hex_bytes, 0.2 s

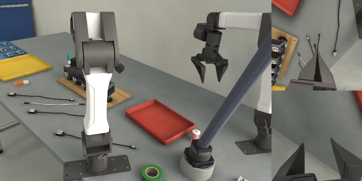R 355 430 919, 3 100 0, -97 3 -23, 75. L -114 428 739, -1 100 0, -45 0 -89, 1. Camera 563, 3 48 88, 100 -7 0

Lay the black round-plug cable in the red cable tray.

8008008008008008000009FA67C7707F480097AFFF
